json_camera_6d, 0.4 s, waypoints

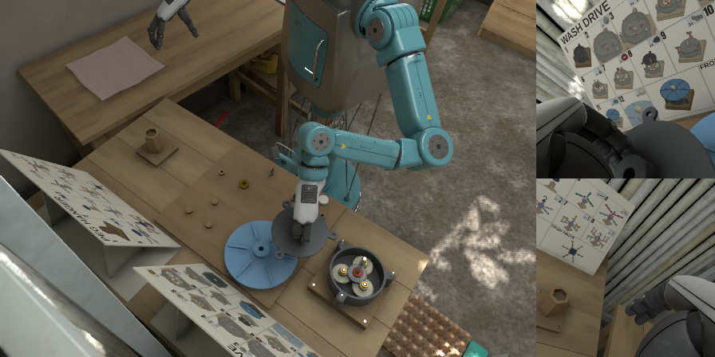R -266 -404 1104, -1 59 81, -88 38 -28, 96, tips 15 -12 123, 21 106 124, 4 106 125. L 75 115 902, -2 60 80, 5 -80 60, 28, tips 15 -23 124, 22 -67 126, 4 -67 125. Camera 973, 1 -58 -81
{"right": {"position": [-0.266, -0.404, 1.104], "rotation": [0.475, 0.716, -0.512, -0.880, 0.381, -0.284], "gripper": 0.096, "thumb": [0.015, -0.012, 0.123], "index": [0.021, 0.106, 0.124], "middle": [0.004, 0.106, 0.125]}, "left": {"position": [0.075, 0.115, 0.902], "rotation": [-0.998, -0.054, 0.011, 0.050, -0.798, 0.601], "gripper": 0.028, "thumb": [0.015, -0.023, 0.124], "index": [0.022, -0.067, 0.126], "middle": [0.004, -0.067, 0.125]}}

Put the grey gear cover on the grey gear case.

{"right": {"position": [-0.266, -0.404, 1.104], "rotation": [0.474, 0.717, -0.511, -0.881, 0.380, -0.283], "gripper": 0.096, "thumb": [0.015, -0.012, 0.123], "index": [0.021, 0.106, 0.124], "middle": [0.004, 0.106, 0.125]}, "left": {"position": [0.162, 0.139, 0.859], "rotation": [-0.999, -0.047, 0.013, 0.045, -0.797, 0.602], "gripper": 0.014, "thumb": [0.018, -0.050, 0.116], "index": [0.021, -0.049, 0.120], "middle": [0.004, -0.059, 0.123]}}
